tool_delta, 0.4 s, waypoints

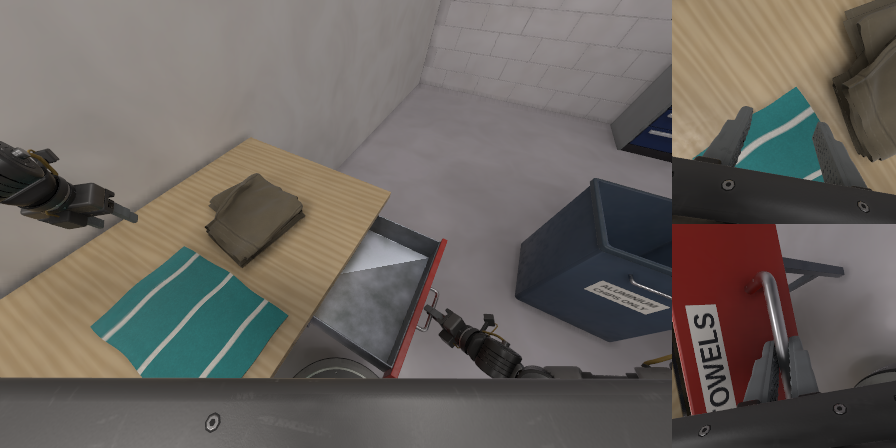R 297 726 219, -36 60 71, 57 75 -34, 12. L -506 399 323, -8 94 33, 97 0 23, 61. Base. Head 0 52. Camera 1418, 0 79 62, 100 0 0

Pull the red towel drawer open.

R504508490500500500488 L500500499 B500500500
